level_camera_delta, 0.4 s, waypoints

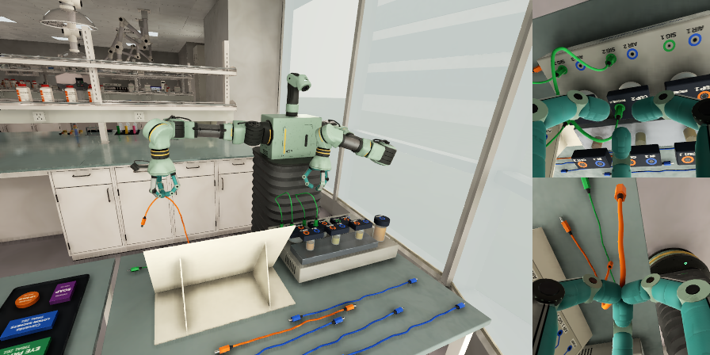R -363 399 886, 0 100 -1, 37 1 93, 0, tips 0 -8 133, 7 5 133, -6 5 132. L 233 416 1057, -10 99 -9, 79 13 60, 23, tips 0 19 133, 17 -10 133, -17 -9 133. Base. Camera 658, 1 33 94, 100 -4 0

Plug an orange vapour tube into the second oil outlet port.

R501490499500501500512t500517485i478487477m520487478 L499498500500500500501t500500500i500500500m500500500 B500500500
